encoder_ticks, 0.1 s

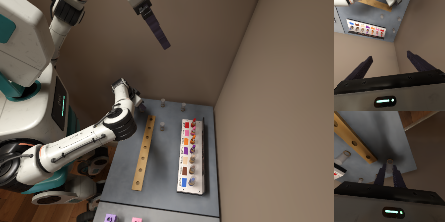R joints 101 -8 -111 88 -103 58 -107, 462 152 49, 37 21 -91, -50 87 0, 24. L joints 139 -2 -85 35 98 -108 40, 533 39 550, 50 0 -87, 0 100 0, 128. Torso joints 318. Base. Camera 383 -514 858, 21 58 -79, 96 -28 5
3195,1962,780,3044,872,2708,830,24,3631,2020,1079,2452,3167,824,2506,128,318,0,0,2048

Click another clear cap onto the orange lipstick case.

3221,2013,789,3060,894,2732,842,0,3631,2019,1078,2450,3167,824,2505,128,318,0,0,2048
